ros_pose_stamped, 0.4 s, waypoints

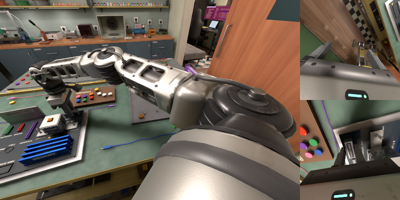R 612 -155 54, 0 0 -100, -80 60 0, 28. L 380 384 318, 0 0 -100, 0 -100 0, 110. Base. Head -55 40. Camera 89 -70 437, 44 -63 -64, -82 -57 0
right_pose: {position: {x: 0.6122, y: -0.1552, z: 0.0538}, orientation: {x: -0.447, y: 0.895, z: -0.002, w: 0.001}}
right_gripper: {position: 0.0277}
left_pose: {position: {x: 0.3804, y: 0.3843, z: 0.3177}, orientation: {x: 1.000, y: 0.001, z: 0.000, w: 0.000}}
left_gripper: {position: 0.1100}
base: {forward: 0.0000, left: 0.0000, turn_left: 0.000}
head: {pan: -0.958, tilt: 0.697}

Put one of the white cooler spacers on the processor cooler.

right_pose: {position: {x: 0.6105, y: -0.1565, z: 0.0738}, orientation: {x: -0.447, y: 0.895, z: -0.002, w: 0.001}}
left_pose: {position: {x: 0.3805, y: 0.3845, z: 0.3170}, orientation: {x: 1.000, y: 0.001, z: 0.000, w: 0.000}}
